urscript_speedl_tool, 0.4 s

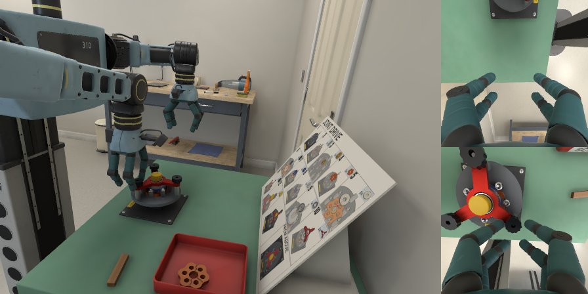R -196 306 556, -1 100 0, -12 0 -99, 31, tips 19 -24 132, 19 24 131, -19 16 129, -19 -16 129. L -103 227 803, 0 100 0, -98 0 20, 60, tips 18 38 131, 19 -38 131, -19 -38 131, -19 38 131. Base. Camera 403, 3 34 94, 100 -9 0

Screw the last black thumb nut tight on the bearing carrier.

speedl(in_tool([0.015, 0.035, 0.000, -0.02, 0.01, -2.09]), a=5) # right
rq_move(188) # right
set_thumb([0.000, 0.001, -0.002]) # right
set_index([0.000, 0.000, 0.000]) # right
set_middle([0.000, 0.013, 0.003]) # right
set_ring([0.000, -0.010, 0.003]) # right
speedl(in_tool([0.000, 0.000, 0.000, 0.00, 0.00, 0.00]), a=5) # left
rq_move(118) # left
set_thumb([0.000, 0.000, 0.000]) # left
set_index([0.000, 0.000, 0.000]) # left
set_middle([0.000, 0.000, 0.000]) # left
set_ring([0.000, 0.000, 0.000]) # left
set_base([0.000, 0.000, 0.000])
